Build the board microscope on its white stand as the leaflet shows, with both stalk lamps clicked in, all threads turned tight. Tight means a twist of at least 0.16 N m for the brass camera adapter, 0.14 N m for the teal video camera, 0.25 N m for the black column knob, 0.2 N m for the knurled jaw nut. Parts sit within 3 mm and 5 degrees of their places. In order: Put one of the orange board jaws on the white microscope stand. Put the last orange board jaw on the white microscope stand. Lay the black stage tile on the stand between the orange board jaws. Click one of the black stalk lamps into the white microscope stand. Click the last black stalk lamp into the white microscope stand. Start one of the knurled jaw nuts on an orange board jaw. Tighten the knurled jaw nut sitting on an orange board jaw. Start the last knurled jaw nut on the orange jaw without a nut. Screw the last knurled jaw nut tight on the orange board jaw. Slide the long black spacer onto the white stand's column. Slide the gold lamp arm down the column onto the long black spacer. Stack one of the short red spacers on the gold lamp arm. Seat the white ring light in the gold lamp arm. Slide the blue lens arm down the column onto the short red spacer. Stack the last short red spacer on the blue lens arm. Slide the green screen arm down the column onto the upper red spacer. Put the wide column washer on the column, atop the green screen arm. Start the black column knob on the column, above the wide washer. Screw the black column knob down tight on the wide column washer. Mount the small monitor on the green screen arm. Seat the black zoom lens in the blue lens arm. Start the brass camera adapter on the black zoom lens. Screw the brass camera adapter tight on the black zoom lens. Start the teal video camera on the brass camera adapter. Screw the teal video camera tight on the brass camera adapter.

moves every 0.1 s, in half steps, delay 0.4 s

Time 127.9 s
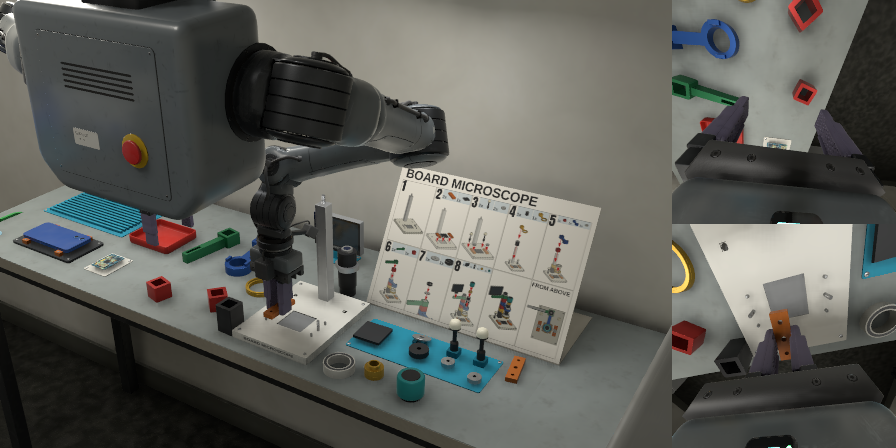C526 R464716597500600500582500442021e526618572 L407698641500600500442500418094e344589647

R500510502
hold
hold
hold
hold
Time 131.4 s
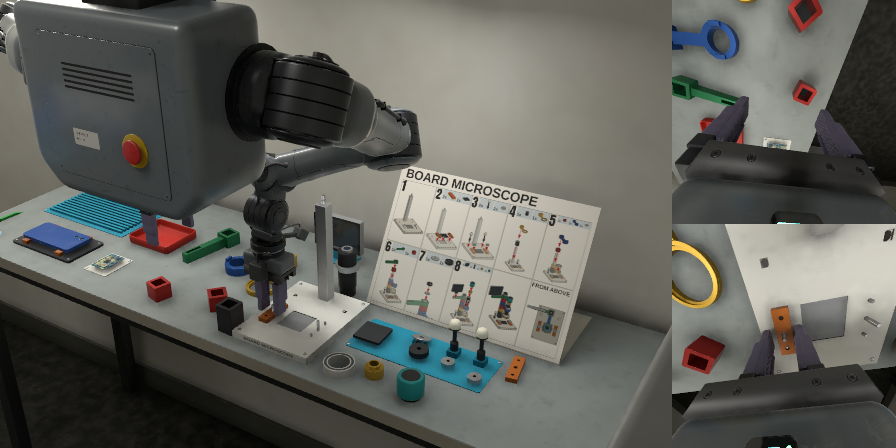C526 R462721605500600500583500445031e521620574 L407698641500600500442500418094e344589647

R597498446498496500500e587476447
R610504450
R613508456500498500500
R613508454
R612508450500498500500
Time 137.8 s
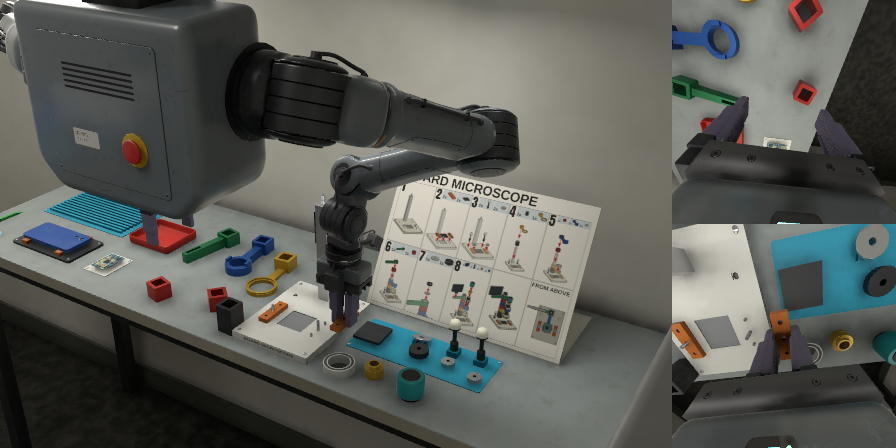C526 R496717584499600500584501446021e553614549 L407698641500600500442500418094e344589647

R500510500
hold
hold
hold
hold
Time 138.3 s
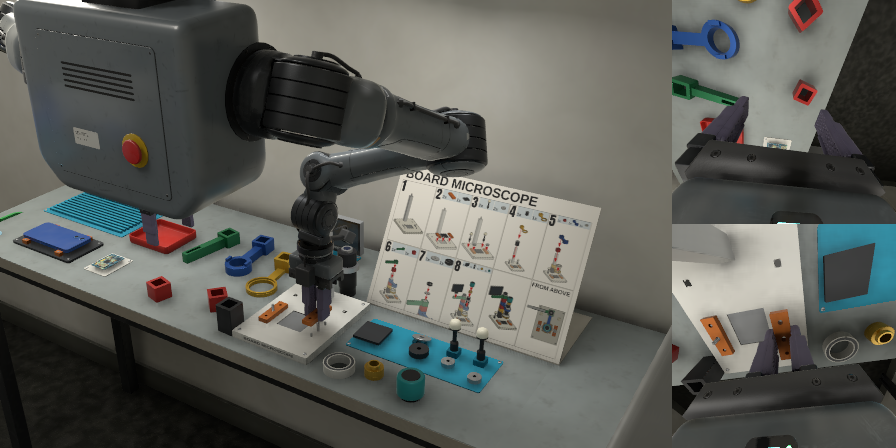C526 R485718590499600500583500445021e544618558 L407698641500600500442500418094e344589647

R502500500
hold
R502504500
R500510498e495500505
R500512498
R500510500
R500510500
R500510500
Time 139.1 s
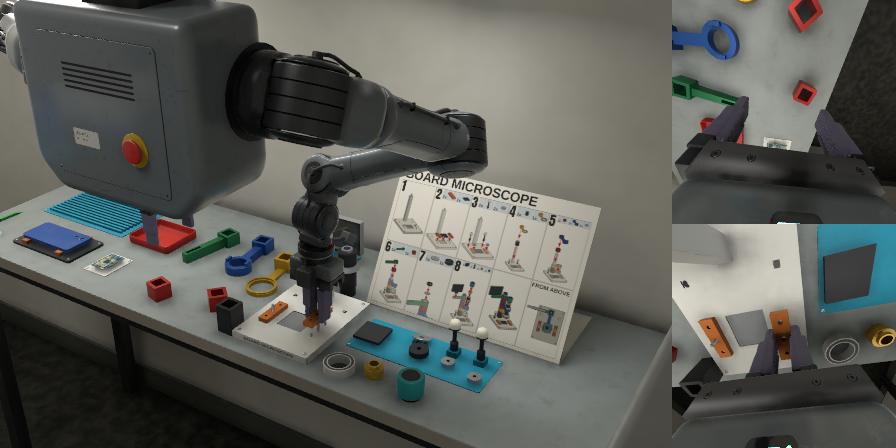C526 R486720590499600500583501444021e544618558 L407698641500600500442500418094e344589647

R500510500
R500510500
R500510500
R498510500
R498510500
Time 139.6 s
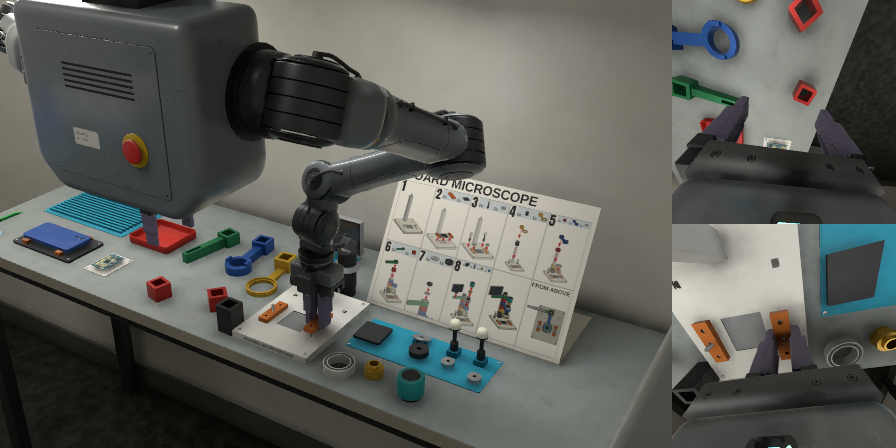C526 R486722590499600500583501445021e544619558 L407698641500600500442500418094e344589647

R500510500
hold
hold
R500502500500500498510
hold
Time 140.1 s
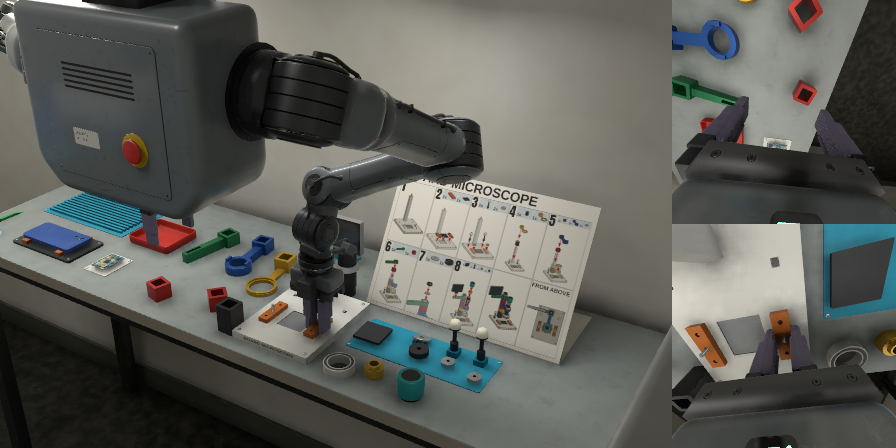C526 R486725590499600500583501445021e543621558 L407698641500600500442500418094e344589647

hold
hold
hold
hold
R500496500
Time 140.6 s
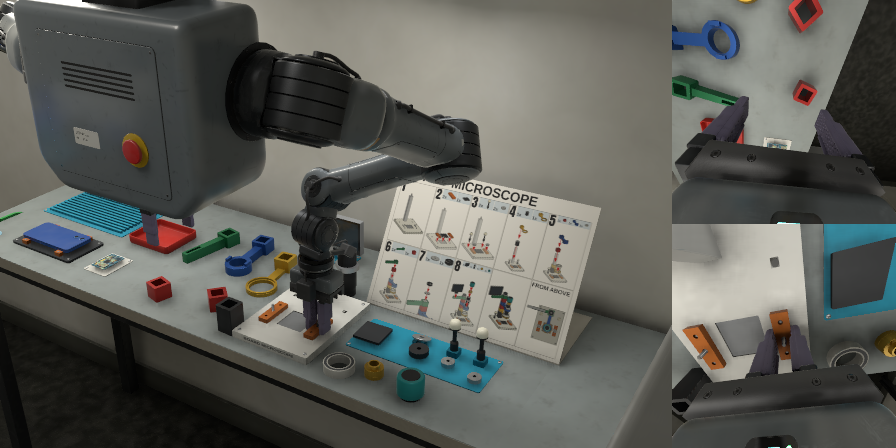C526 R486726590500600499583500445021e542621558 L407698641500600500442500418094e344589647

R502482500500502500500
R504470501500508500500
R518474501500528500500
R530482500500550500540
R538488499500560500540
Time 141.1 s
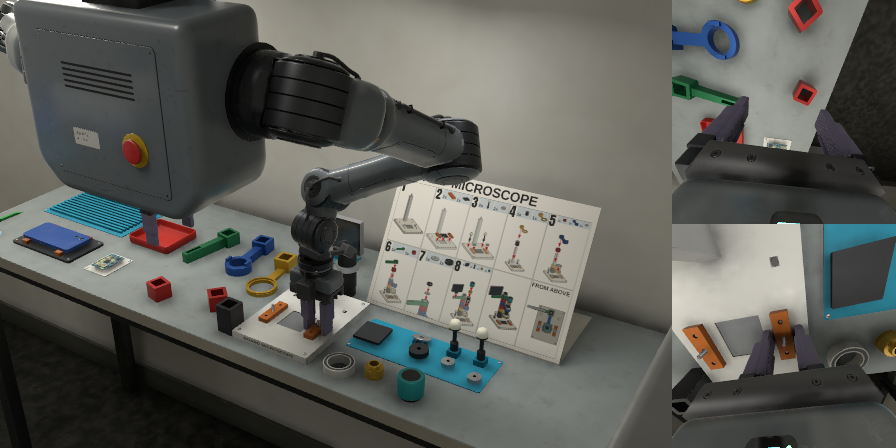C526 R486725590500600500583500444031e542621558 L407698641500600500442500418094e344589647

R538494497500564502540
R536500497500564500540
R538504499500564500540
R538506499500564500531e518502471
R540506496500564500500
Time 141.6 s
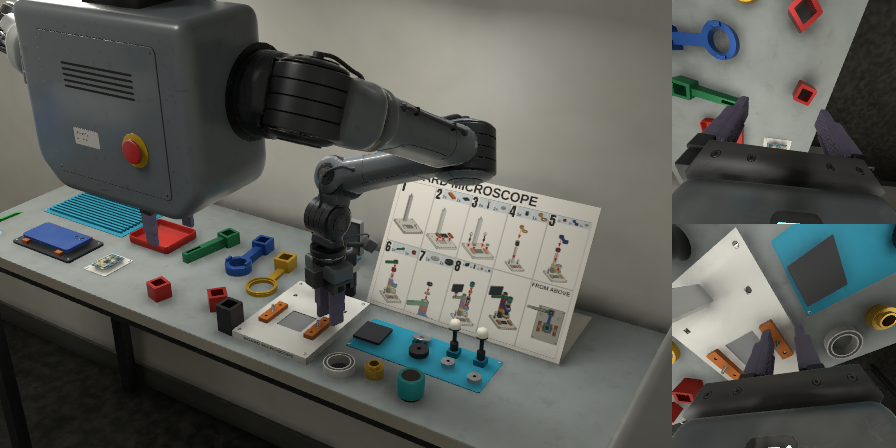C526 R494720590499600500550500413035e549620551 L407698641500600500442500418094e344589647

R538506499500564500500
R538508497500564500500
R538506497500562500500
R536504497500558500500
R524508499500540500500
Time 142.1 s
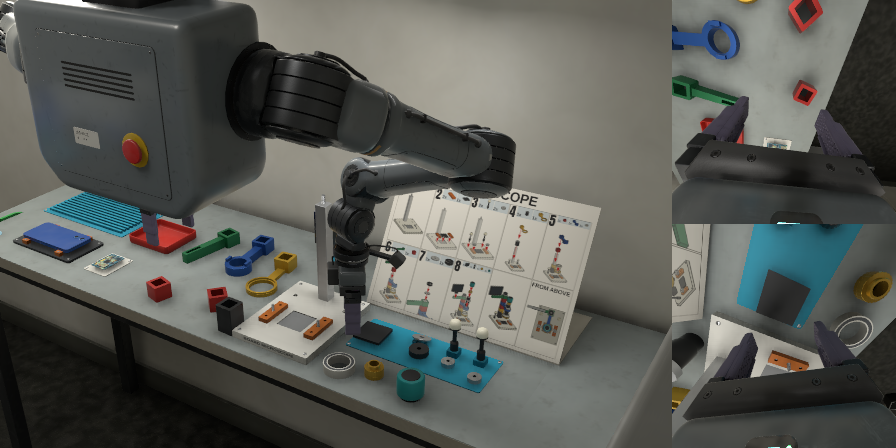C526 R504721589499600500489500401080e553622542 L407698641500600500442500418094e344589647

R514512498500520498500
R504508499500508500500
R500502502500502500500
hold
hold
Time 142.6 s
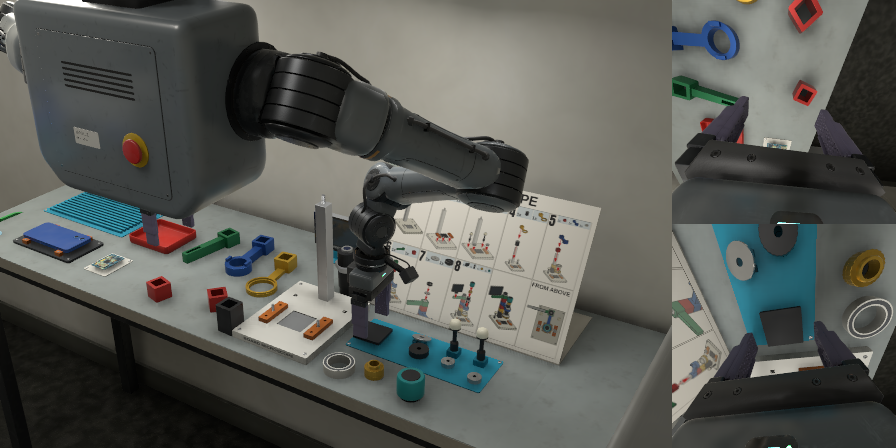C526 R512723588500600500448500415080e555624536 L407698641500600500442500418094e344589647

R500508500
R500518500
R500520500
R500514500
hold
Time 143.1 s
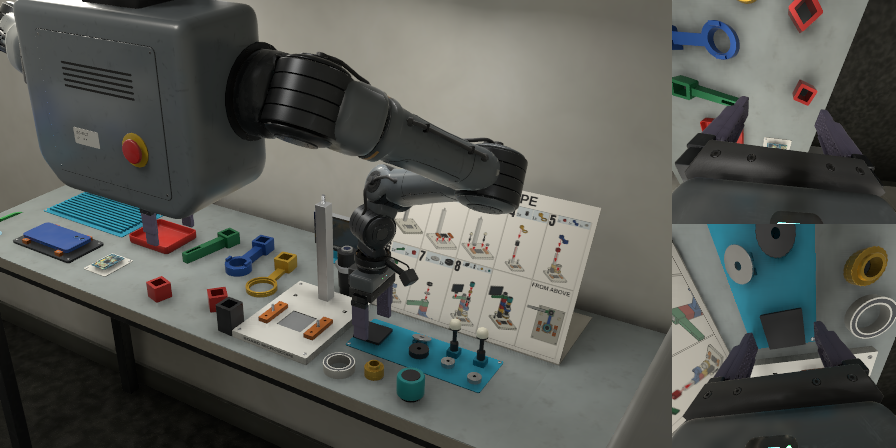C526 R513724589500600500447500415080e555624536 L407698641500600500442500418094e344589647

R502502500
R502502500500500500467
hold
hold
hold
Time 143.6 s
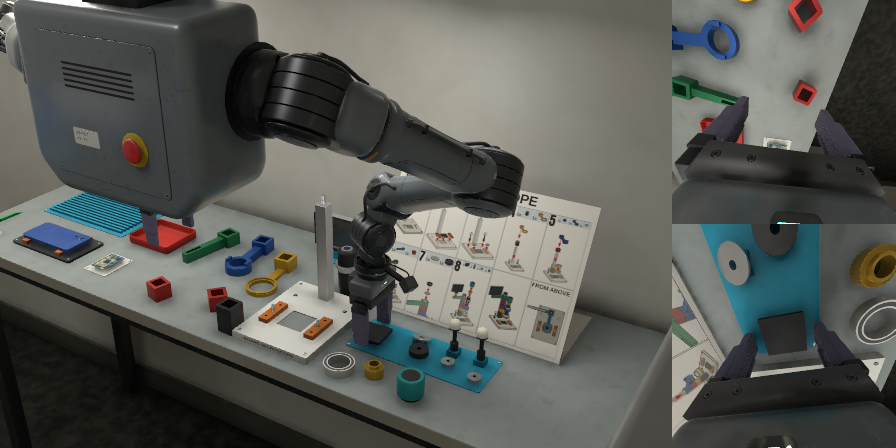C526 R513727589500600500447500415080e554626536 L407698641500600500442500418094e344589647

hold
hold
hold
hold
R498484500
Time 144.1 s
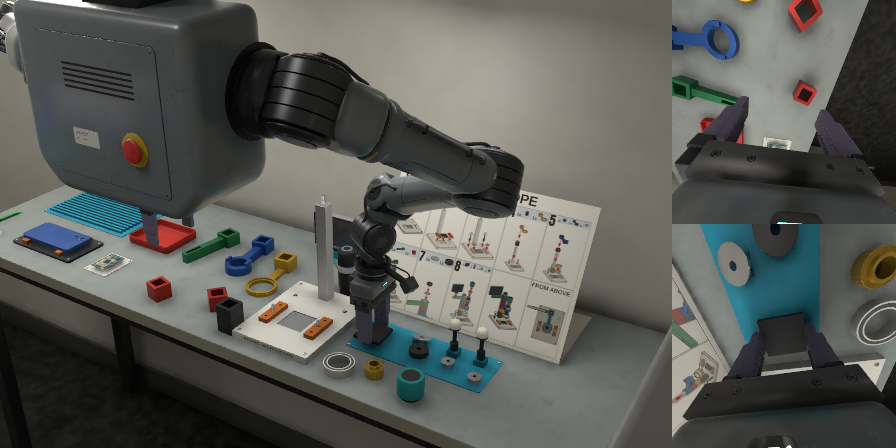C526 R513728589500600500447500415057e554626536 L407698641500600500442500418094e344589647

R494472503
R479468509e501488518
R458468518500502500500e488492532
R435466527e472500548
R416466534500502500500e461494568
R403474532500502500500e453478585
R403484528500502500500e445478584
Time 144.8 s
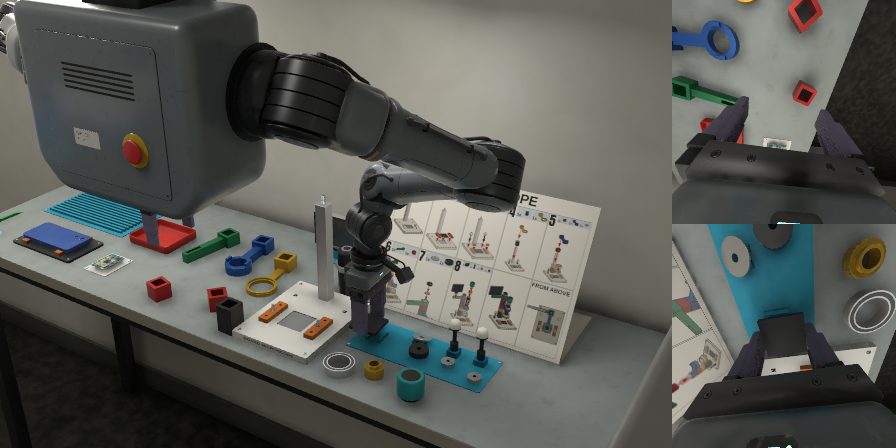C526 R509722590500600501447501415057e555624538 L407698641500600500442500418094e344589647

R416502518e444500560
R431518510
R448532503
R464540501500502500500
R480534501
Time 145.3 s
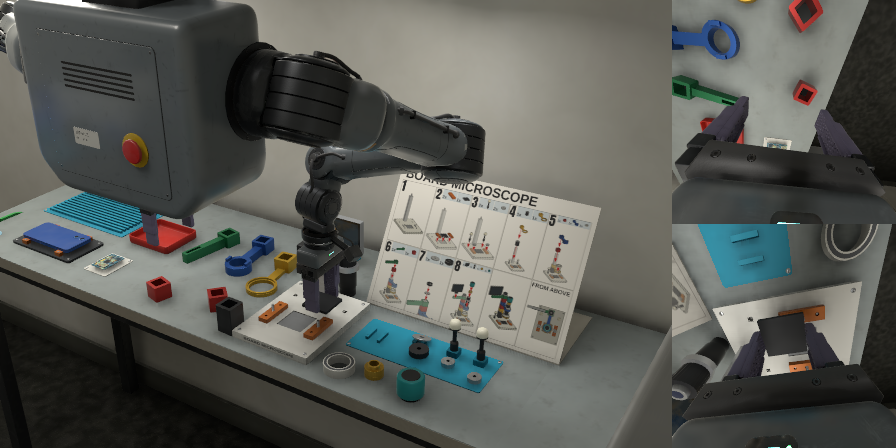C526 R483716599500600501445501417057e540621560 L407698641500600500442500418094e344589647

R494524499
R500512500
hold
hold
hold
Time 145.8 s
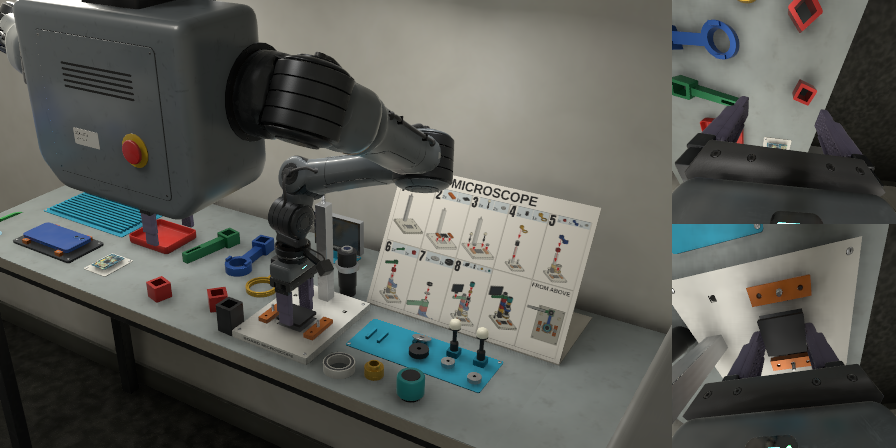C526 R475724599500600500444500417057e532627562 L407698641500600500442500418094e344589647

R502500500
R502502500
R500506500
R500506500
R500506500
R500506500
hold
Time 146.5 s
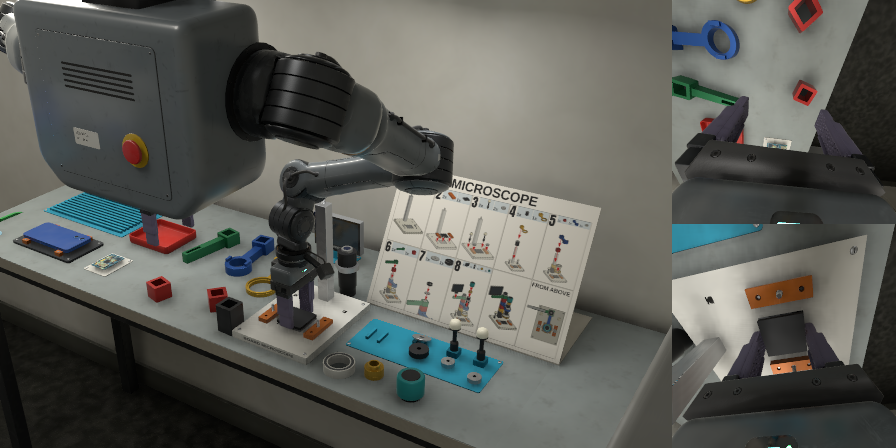C526 R475725599500600500444500417057e532627562 L407698641500600500442500418094e344589647

hold
R500500500
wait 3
R500500500500500500510
hold
hold
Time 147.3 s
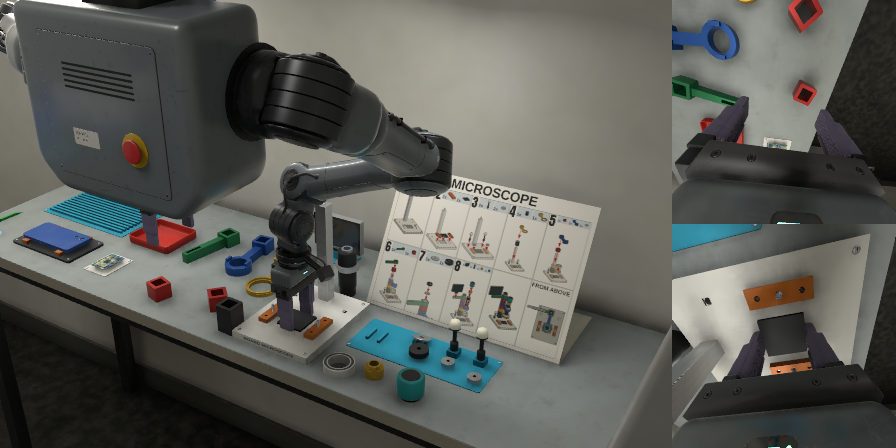C526 R475726599500600500444500417057e532628562 L407698641500600500442500418094e344589647

hold
R500496500
R502484498500500502500
R513474494500504502500
R536470485503510504500
R561472473503518506477
R584470466505526505500
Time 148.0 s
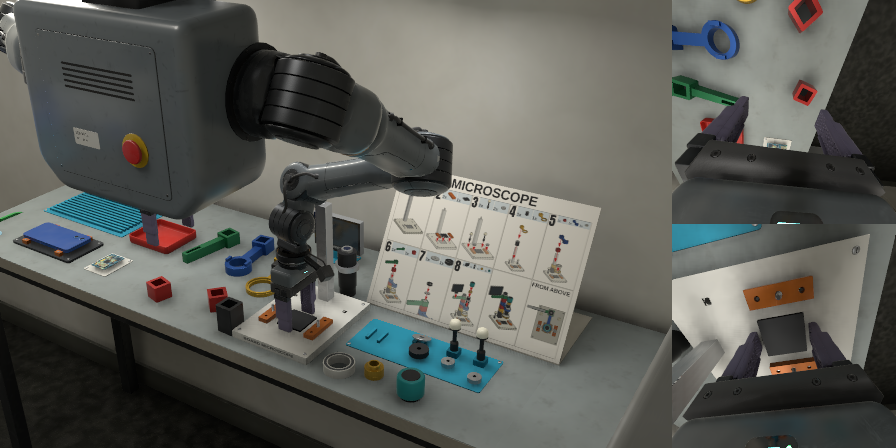C526 R475725599500600500444500417067e533627562 L407698641500600500442500418094e344589647

R598470464505530505500
R604472465505532505500e580466410
R606474467505532505500e571462405
R608476467505532503500e561462401
R608478467505532503500e550462398
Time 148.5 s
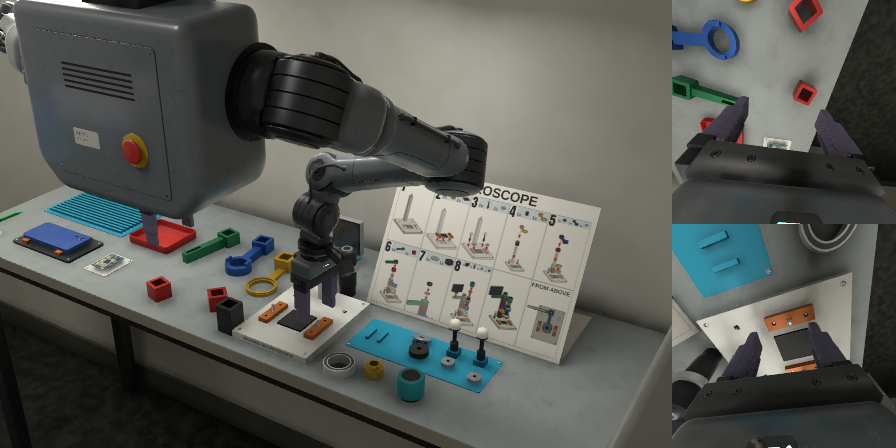C526 R490717593496600504431500427054e551622546 L407698641500600500442500418094e344589647

R609478469506532503500e540462399
R609478469506532503500e532462401
R608480467506532503500e523462406
R599484470508530503500
R581490472506524501500
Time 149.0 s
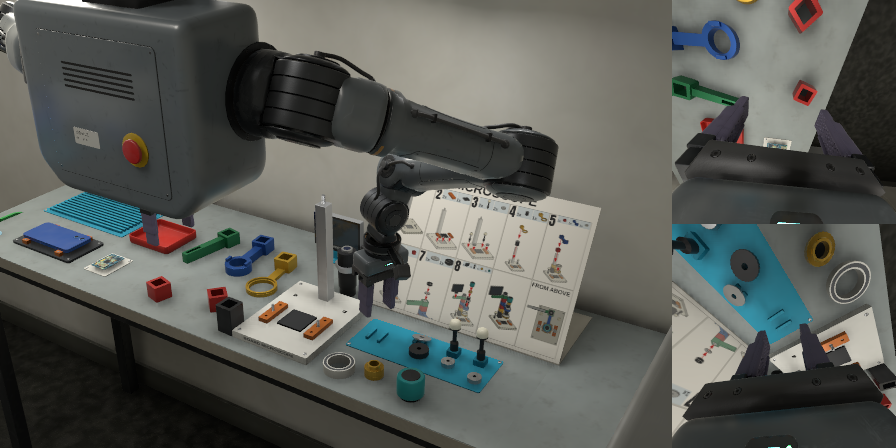C526 R517711584494599510414500449044e565614524 L407698641500600500442500418094e344589647

R559498477504518501500
R535504489504510501500
R515506494502504500500
R504506497
hold
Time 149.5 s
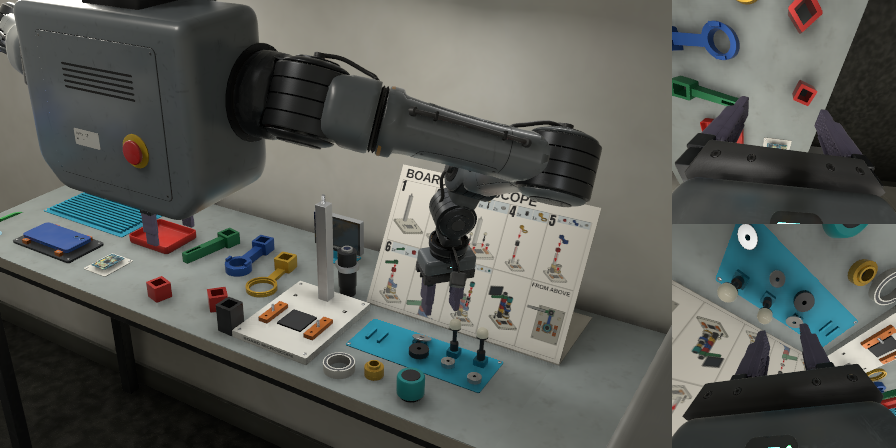C526 R547706574496598518403500477044e570604497 L407698641500600500442500418094e344589647

hold
hold
R500512500
R500526502
R500536500
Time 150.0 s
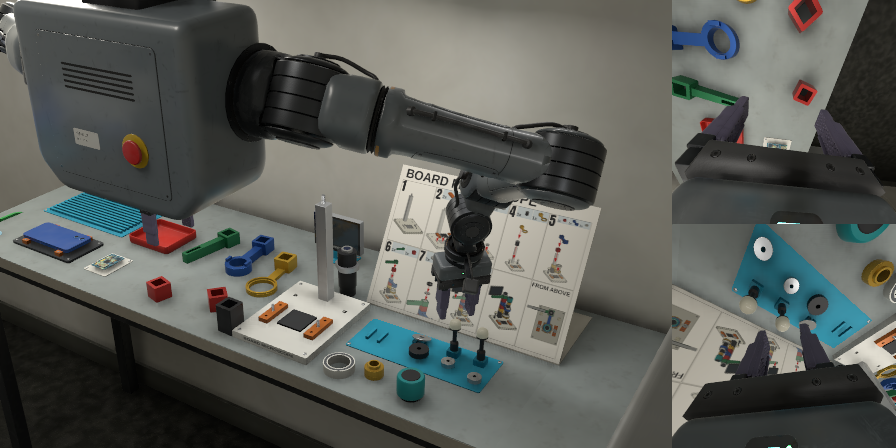C526 R550707573497598520402500481044e570604496 L407698641500600500442500418094e344589647

R502540500
R500532500
R500520500
R500510500
hold
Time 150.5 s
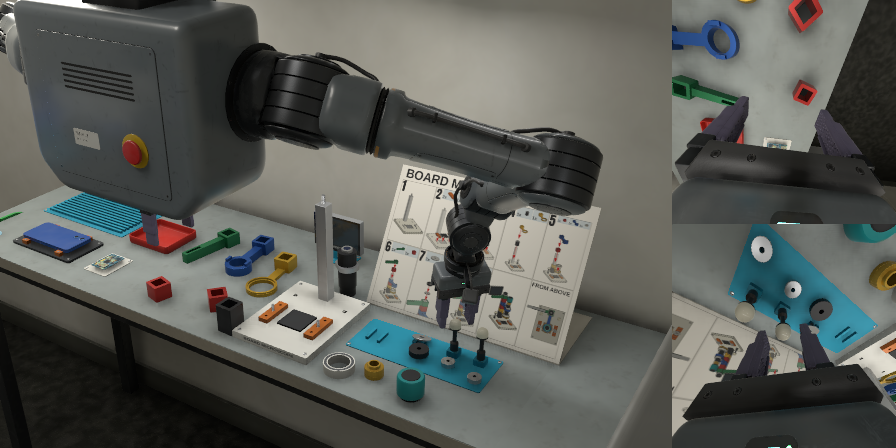C526 R550713573496598520402500481044e569606497 L407698641500600500442500418094e344589647

hold
R500500500500500500467
hold
hold
hold
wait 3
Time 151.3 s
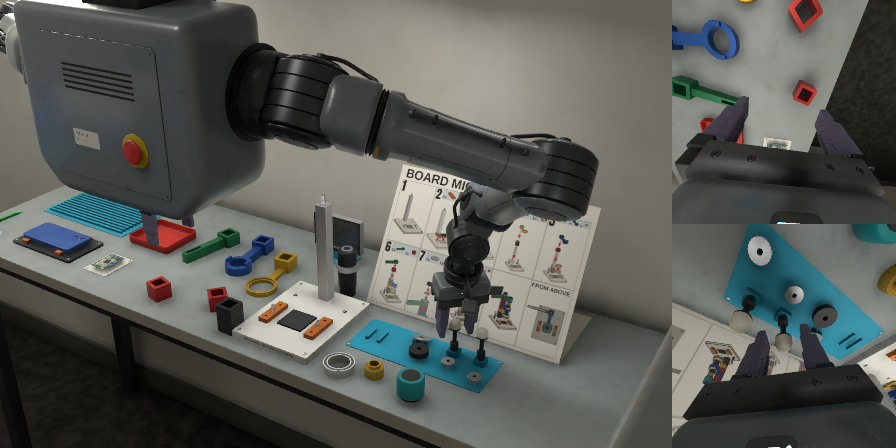C526 R550717573497598520402500481044e569608498 L407698641500600500442500418094e344589647

hold
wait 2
R500484500
R498470500
R485466508500502500500
R462470517500504500500
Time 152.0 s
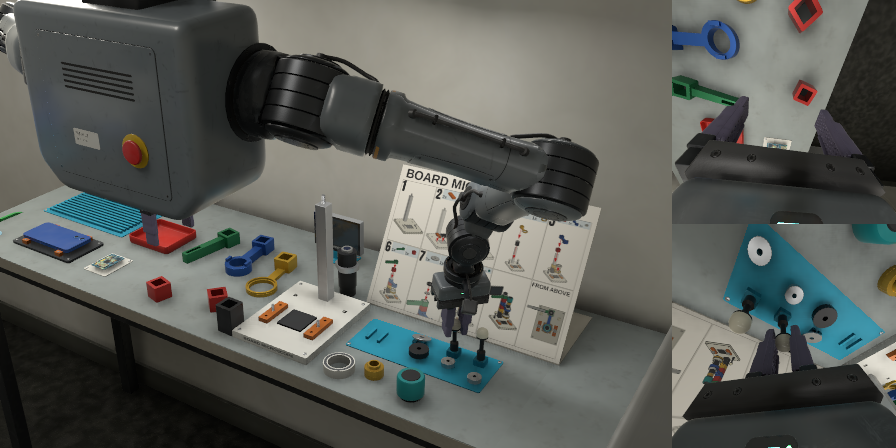C526 R550717573497598520402500481021e569609498 L407698641500600500442500418094e344589647

R435478529500504500500e499506538
R415486538500506500500e496516557
R401490544500508500500e490526572
R394492547500510500500
R392494550500508500500
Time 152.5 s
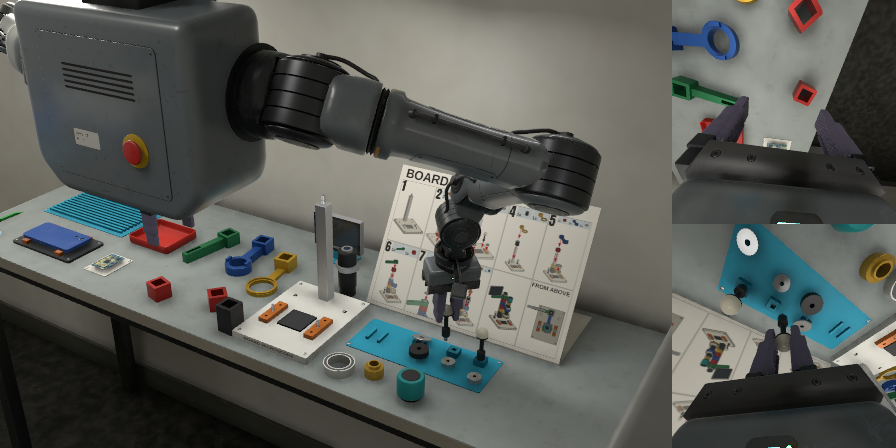C526 R544710576497598520402501483021e569607499 L407698641500600500442500418094e344589647

R392496552500508500500
R394498549500508500500e456534601
R394498549500508500500e446530603
R394498551500508500500e436528602
R394498553500508500500
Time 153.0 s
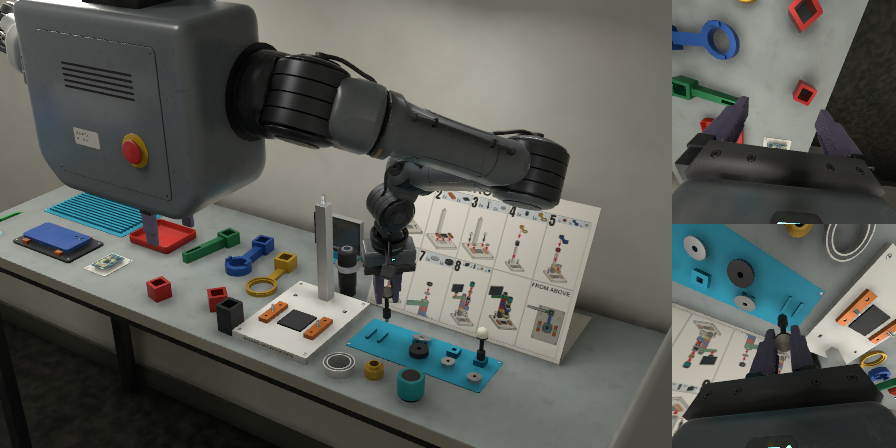C526 R516707589499598520401501490021e565615519 L407698641500600500442500418094e344589647

R396498553500508502500e422514594
R403500554500508502500e422494594
R421502554500506500500e426492577
R439504551500506500500e435500554
R467506549500506500500
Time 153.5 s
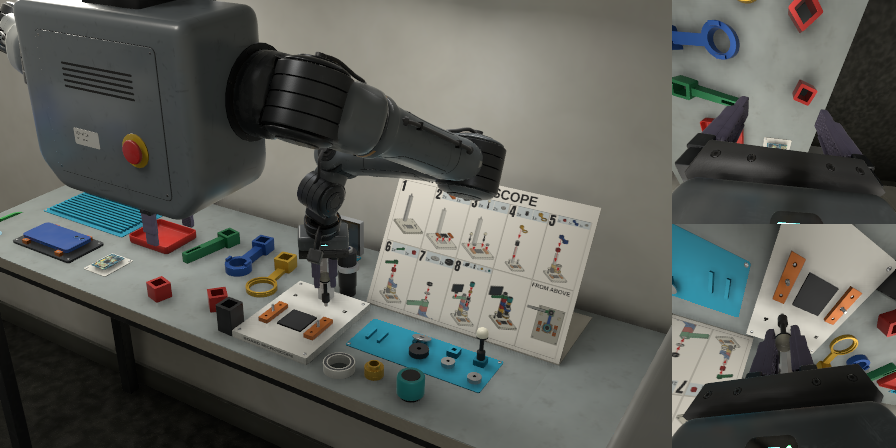C526 R486707604500598520400501498021e549623548 L407698641500600500442500418094e344589647

R491508550500504500500
R512514545500504500500
R521518535500504500500
R517520518
R507518507
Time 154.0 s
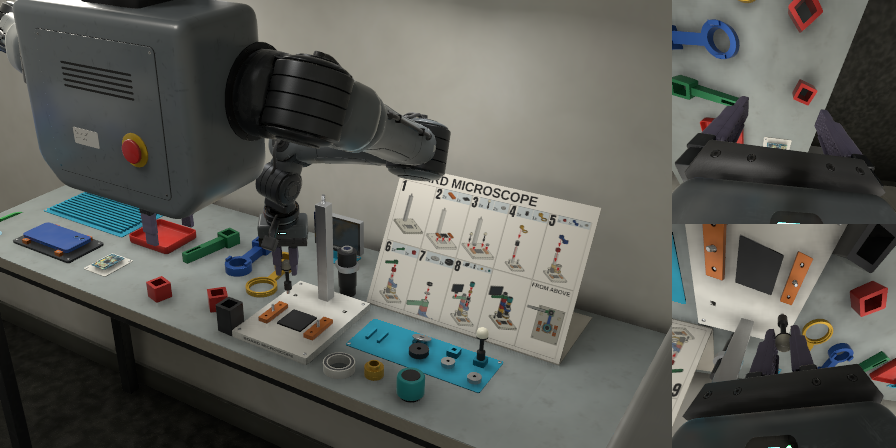C526 R470708620502598520400501505021e529623567 L407698641500600500442500418094e344589647

R502510500
hold
R502500500
hold
hold
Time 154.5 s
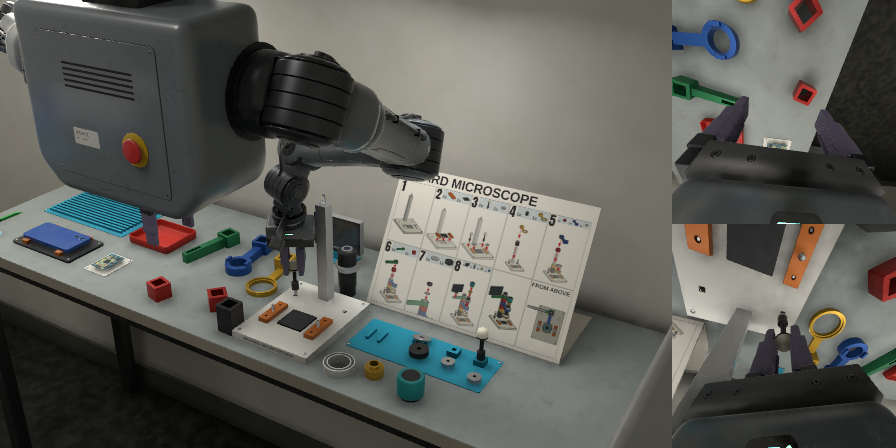C526 R473713625502598520400501506021e528624567 L407698641500600500442500418094e344589647

R500502500502502502500
R500504502
R500506500502500500500
R498508500
R500510500
R502510500
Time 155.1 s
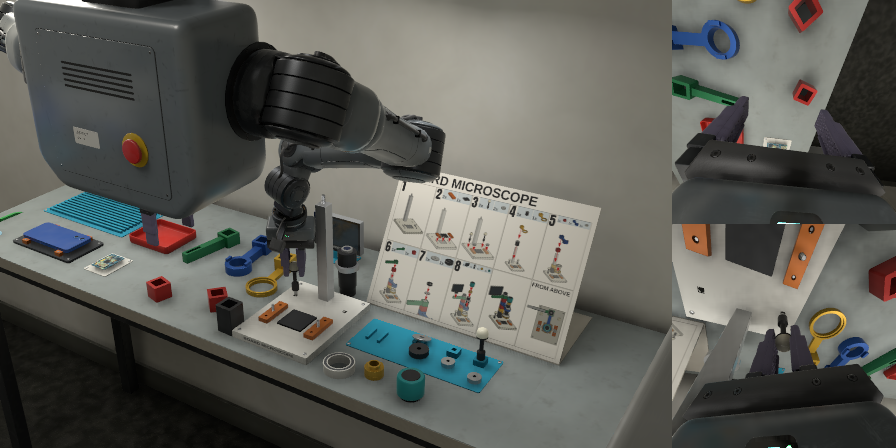C526 R473713625501598521400500507021e528624567 L407698641500600500442500418094e344589647

R500510500
R500510500
R500506500
hold
hold
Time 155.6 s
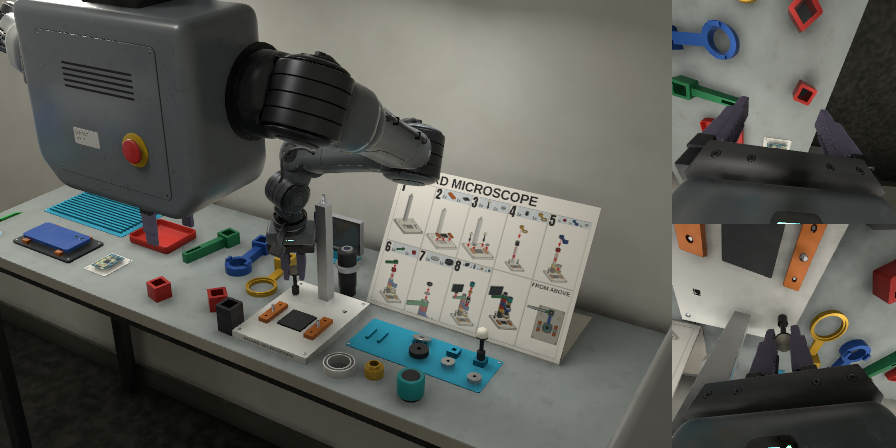C526 R473716625501598521400500507021e528625566 L407698641500600500442500418094e344589647

R500506500
R500510500
R500514500
R502516500
hold
R500514500
R500508500500500500500
R500502500
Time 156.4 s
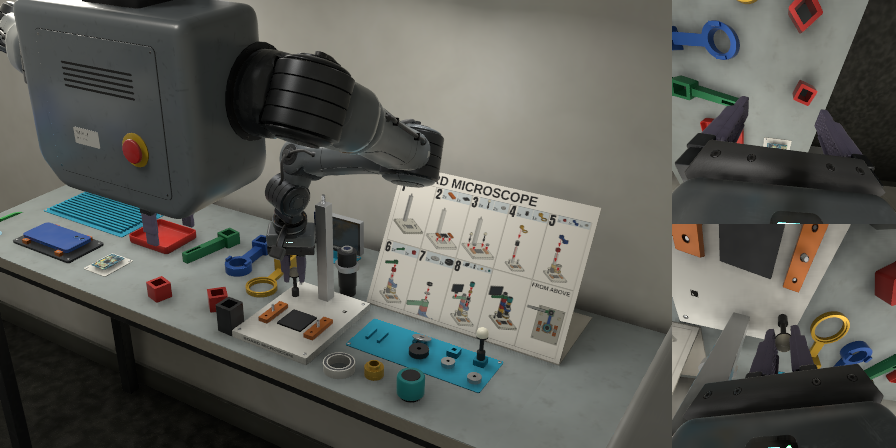C526 R473717625501598521400500507021e528626566 L407698641500600500442500418094e344589647

hold
hold
R500498500
hold
R500496500
hold
hold
R500500500
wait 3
R500500500500500500511
hold
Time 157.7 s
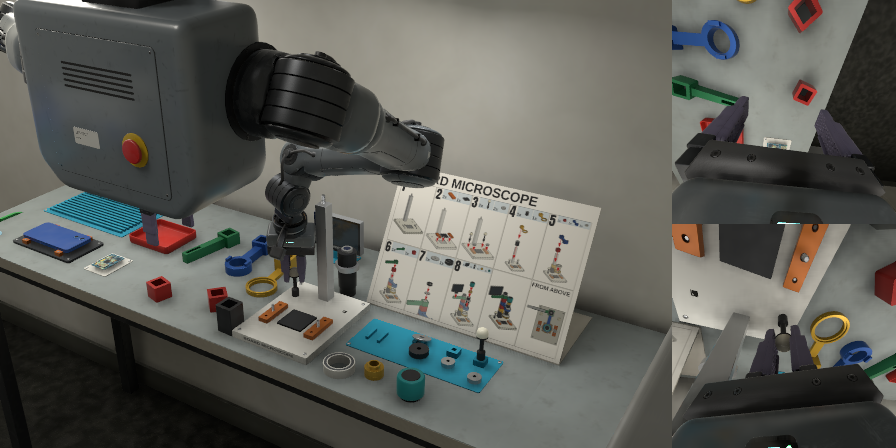C526 R473717625501598521400500507021e528626566 L407698641500600500442500418094e344589647

hold
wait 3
R500492500
R500474500
R499460496
R493454491
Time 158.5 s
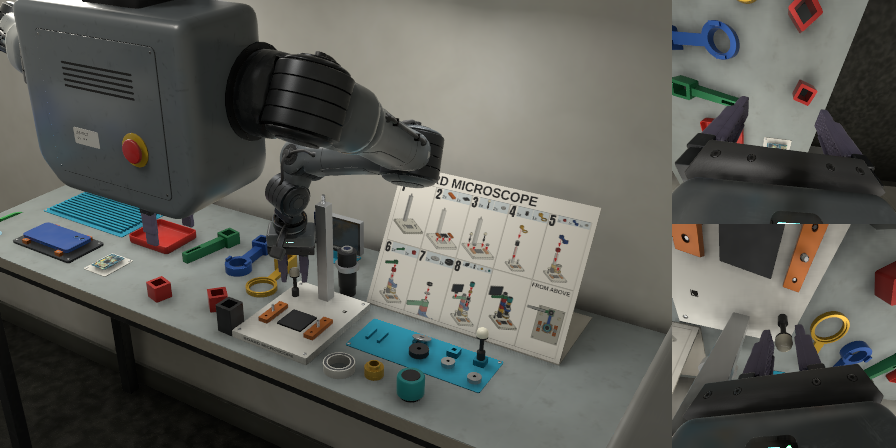C526 R473716625501598521400500507032e528626566 L407698641500600500442500418094e344589647

R485460480
R481480464
R493496452500500500513
R520502445
R550500442e555494460
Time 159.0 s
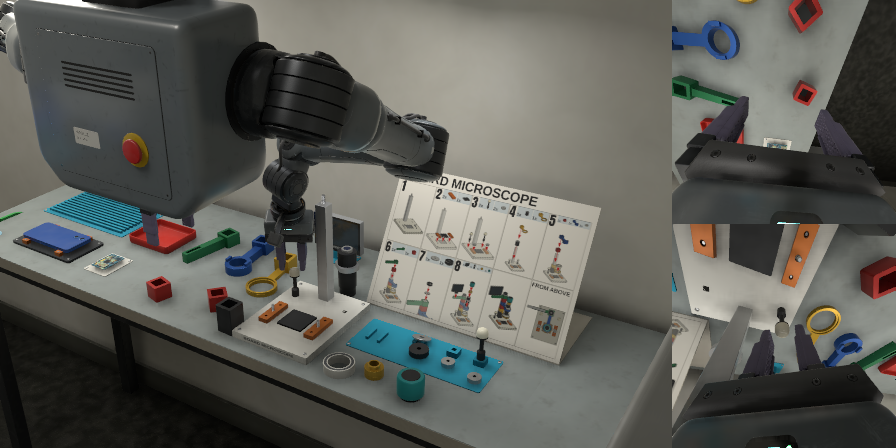C526 R471707623501598522400500507032e530623567 L407698641500600500442500418094e344589647

R577500443498500500500
R593498444
R599498444
R601500443
R601500445e568470408
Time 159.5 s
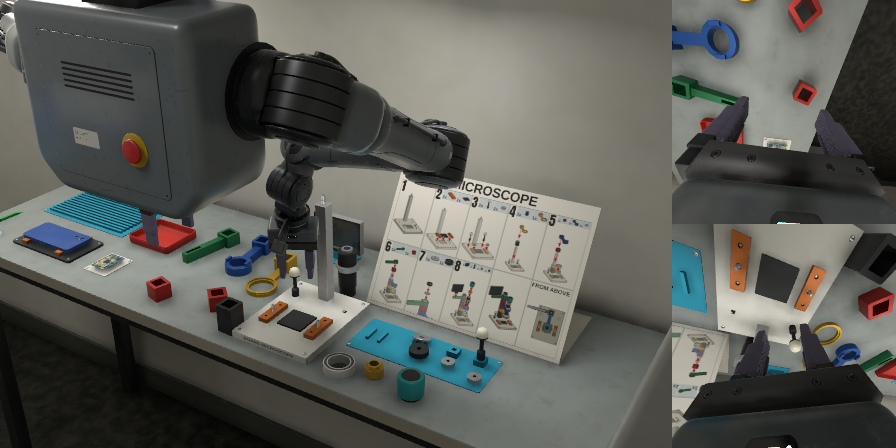C526 R480706608501598521400500507045e542623557 L407698641500600500442500418094e344589647

R602500449
R604500449
R604500447
R602500449
R604500451e524458412
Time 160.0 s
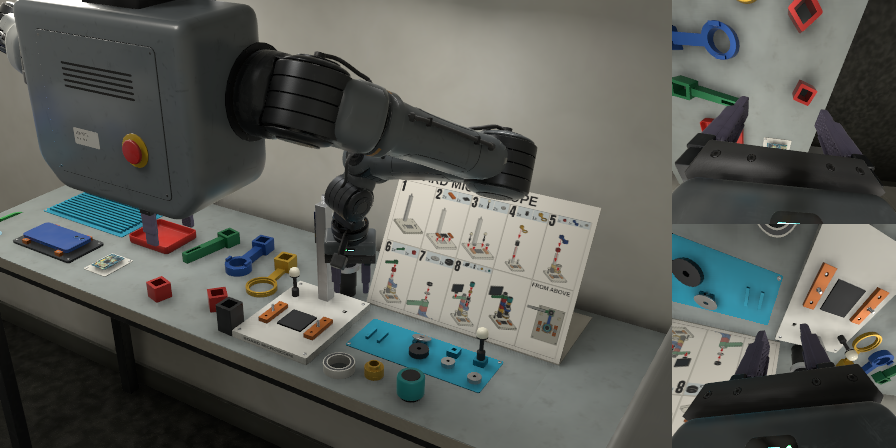C526 R508705592501598521400500507045e561617531 L407698641500600500442500418094e344589647

R604498451500500498500
R604498451
R600500452
R591500455
R574502463
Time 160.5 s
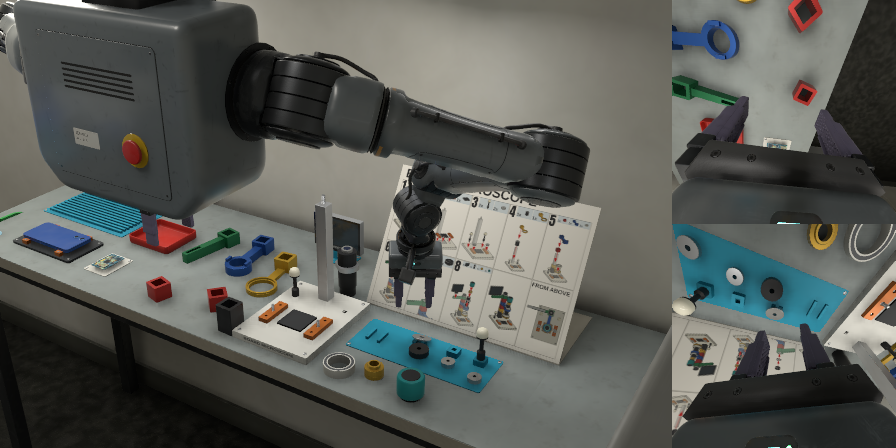C526 R537705578502598521400500507045e570606504 L407698641500600500442500418094e344589647

R553504474498500500500
R530506486
R513508494
R504506497
hold
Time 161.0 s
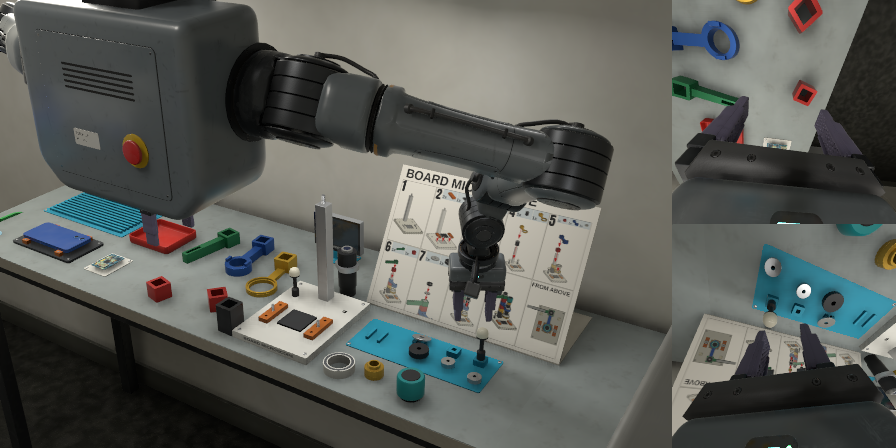C526 R560706566502598520400500506045e570600489 L407698641500600500442500418094e344589647

hold
R500512500
R502526500
R502536500
R500540500e500510514
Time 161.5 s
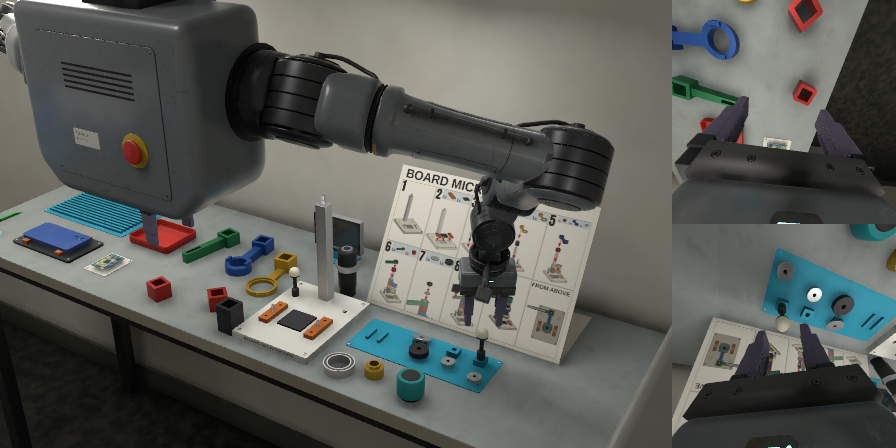C526 R562707566502598520400500506045e570600488 L407698641500600500442500418094e344589647

R500534500
R500520502
R500510498
hold
hold
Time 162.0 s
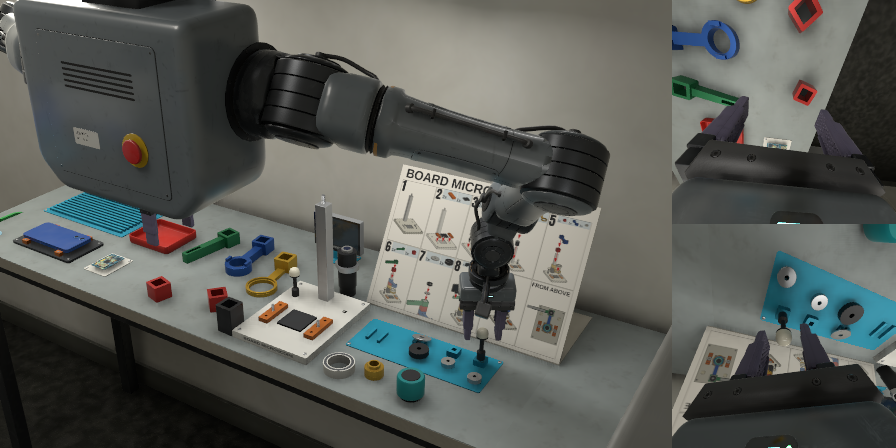C526 R562715565502598520400500506045e569603491 L407698641500600500442500418094e344589647

R500500502500500500467
hold
hold
hold
hold
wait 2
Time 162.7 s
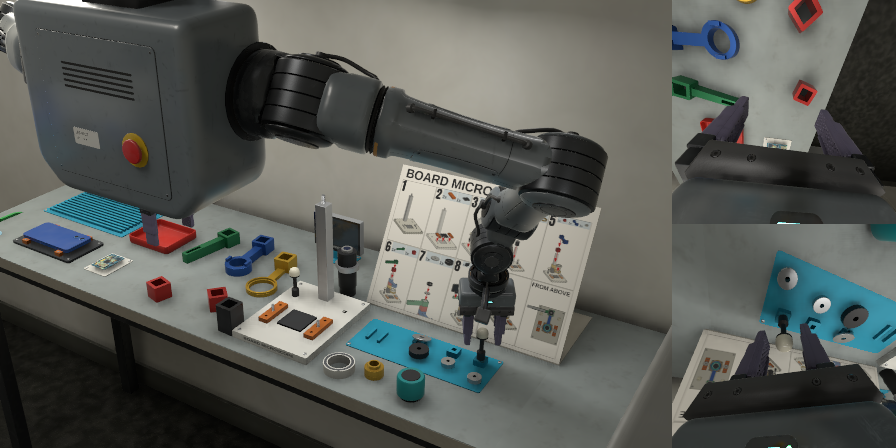C526 R562717566502598520400500506045e569604492 L407698641500600500442500418094e344589647

hold
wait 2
R500484500
R496470501
R483466510
R465470523
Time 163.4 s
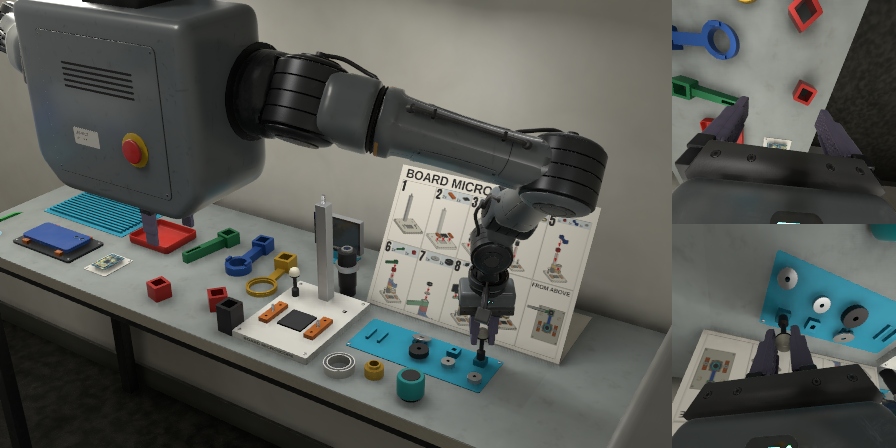C526 R562717566502598520400500506021e569604492 L407698641500600500442500418094e344589647

R439478541500500500500
R419486554
R406492562
R400494567e492530588
R398498567e486530599
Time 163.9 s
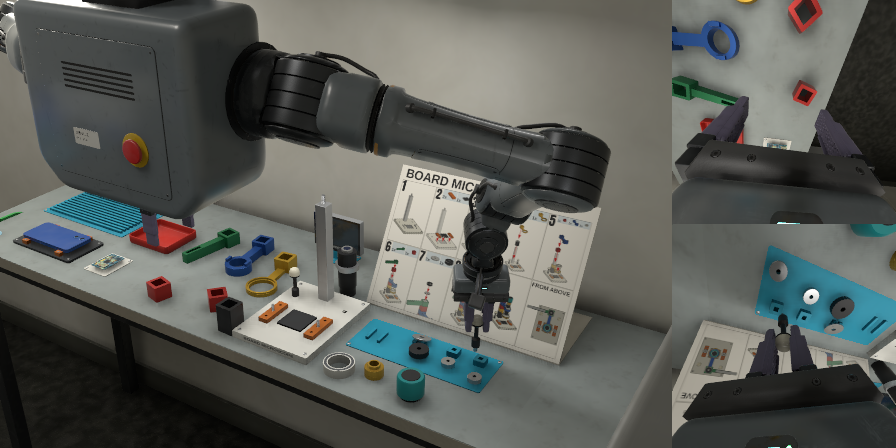C526 R556710569502598520400500507021e570603494 L407698641500600500442500418094e344589647

R398500567e476532602
R398502567e468534601
R400502567e458532603
R406504562e453530596
R415506556e449526584
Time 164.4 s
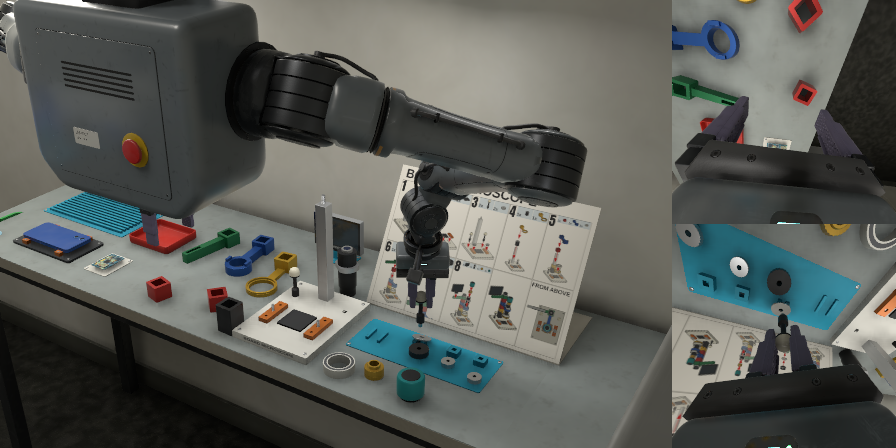C526 R530708587502598520400501507021e566612519 L407698641500600500442500418094e344589647

R431510544e454522563
R452514531e465518541
R476518516e479514521
R493516505
R500510500
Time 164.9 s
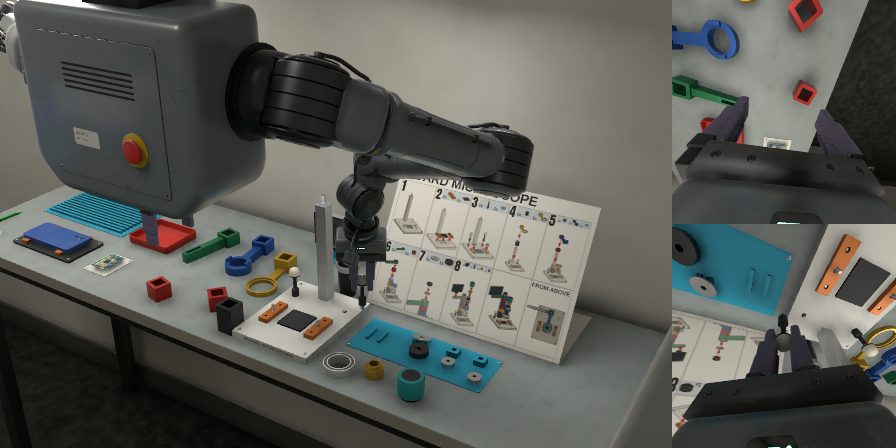C526 R506709603502598520400501507021e556619540 L407698641500600500442500418094e344589647

hold
hold
hold
R500500500
R498502500502500500500
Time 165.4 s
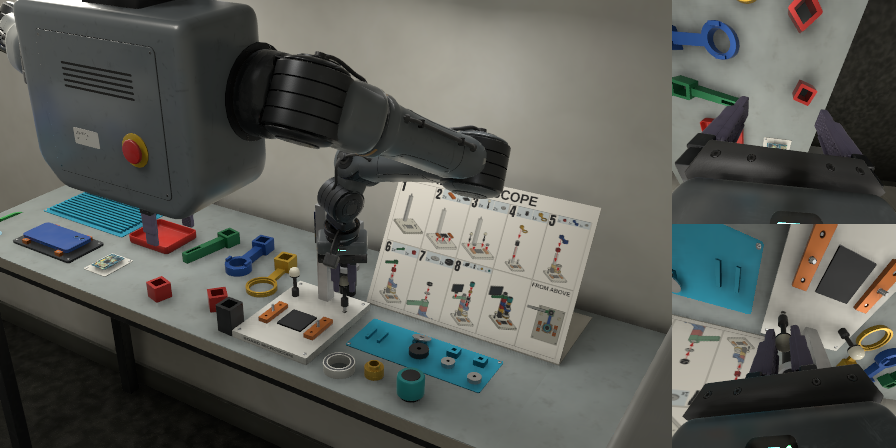C526 R499713608502598520400501507021e551622546 L407698641500600500442500418094e344589647

R498506500504500499500
R500508498
R500510498
R500510500
R500510500
R500510500
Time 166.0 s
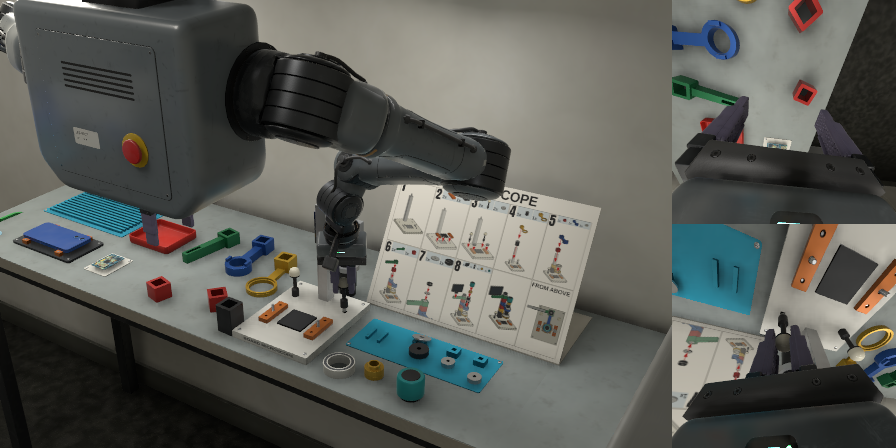C526 R499714608502598521400501507021e551623546 L407698641500600500442500418094e344589647

R500508500
hold
hold
R500508500
R500510500
